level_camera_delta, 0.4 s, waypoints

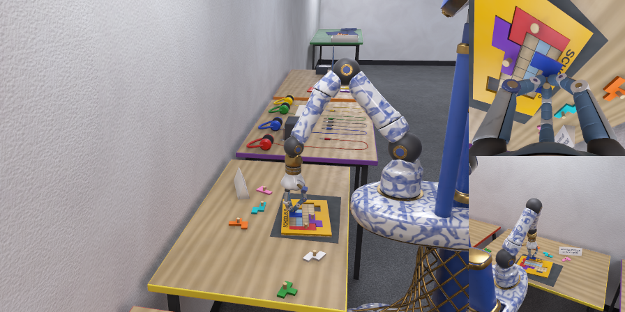R 200 830 1574, 0 100 0, -99 0 17, 6, tips 0 -11 145, 9 5 146, -10 6 146. Base. Camera 899, -1 36 93, 100 3 0

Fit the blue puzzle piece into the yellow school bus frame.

R502500488499503500494t500512493i483491489m518490489 B500500500
